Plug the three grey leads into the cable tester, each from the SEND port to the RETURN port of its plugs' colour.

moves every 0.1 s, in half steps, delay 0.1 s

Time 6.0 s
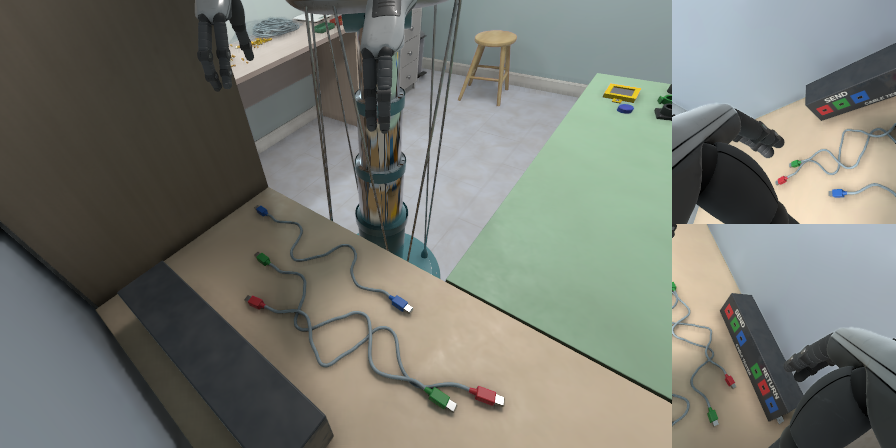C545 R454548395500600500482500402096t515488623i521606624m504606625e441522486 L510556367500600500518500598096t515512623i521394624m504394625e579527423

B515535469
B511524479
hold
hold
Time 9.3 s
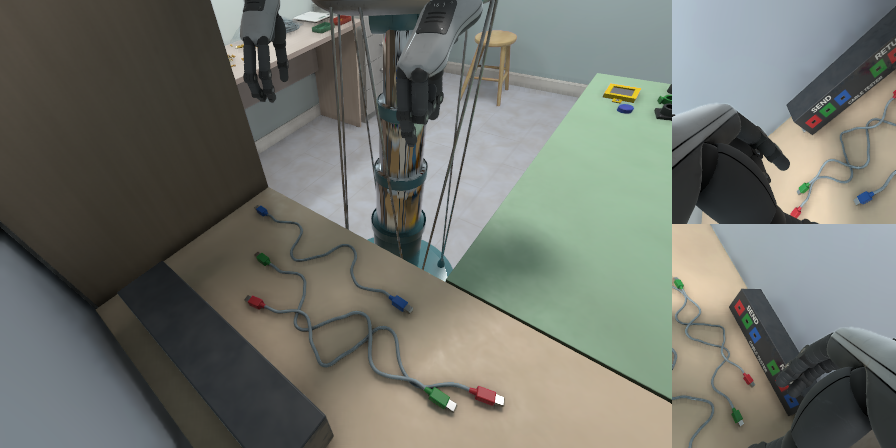C545 R468557396501600502474502403055t515512624i521581626m504582625e462521489 L522557352507600498558498581035t515490625i515423626m506457574e600523398

R528548519504500498500t500501500i500496500m500496500 L520504478499536494500t500491500i500505500
R526548521504500498500t500501500 L520504478496536496500t500495500i500502500
R524548522504500498500t500507499i500494499m500497500 L520504480496536496500t500492498i501512497m500500499
R524548524504500498500t500499500i500501500e503492512 L520504480497536494500t500498500i500501500m501500500
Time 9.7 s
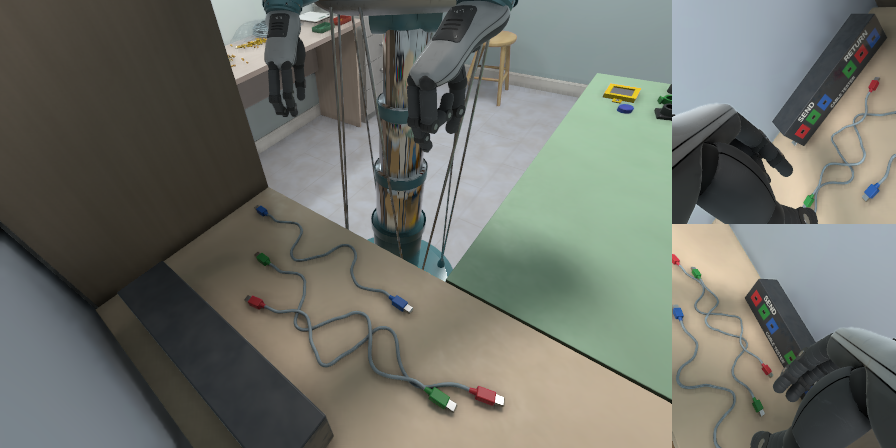C545 R475568400501600505474505403043t515519624i521575625m504577625e467519493 L527558347510599493577496563021t515480625i515430626m506457574e608518391

R522550526504500498500i500501500e491494511 L518504478497536494500t500496499i500504499m501500500
R516550528504500500500e485494509 L518504478496536496500t501486497i501511497m500500498
R516548528504500498500i500501500 L520504480496538496500t500499500i500499500m499500500
R513548529506500499500 L522504480494538495500i499493501
